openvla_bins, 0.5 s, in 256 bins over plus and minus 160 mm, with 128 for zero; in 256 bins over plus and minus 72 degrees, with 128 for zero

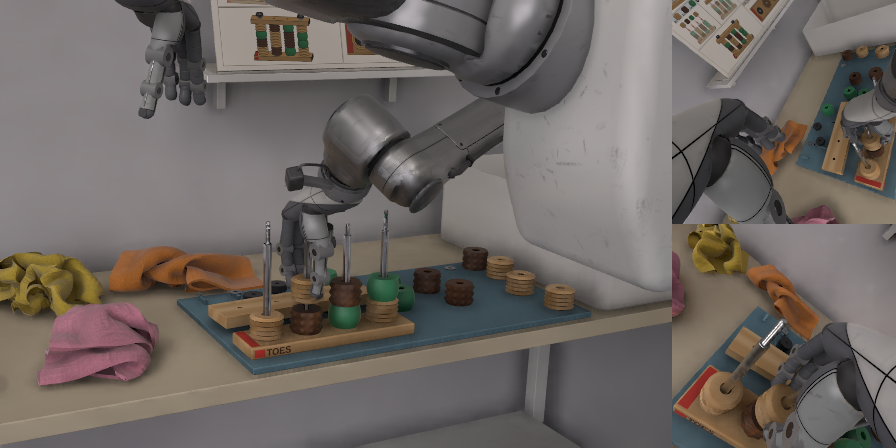R -38 73 1290, -3 97 26, -46 -24 85, 33, tips 14 25 134, 26 74 135, 7 75 136, -11 47 60. L -183 -140 1145, -3 97 25, -21 24 -95, 104, tips 9 10 133, 25 -112 135, 6 -113 135, -11 -113 131. Base. Camera 1288, 3 -97 -25

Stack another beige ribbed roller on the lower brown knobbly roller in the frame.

130 106 125 128 126 127 87 128 114 131 129 134 129 128 136 130 128 128 128 128 128 128 128 128 128 255 128 128 128 128 128 128 128 128 128 128 128 128 128 128 128
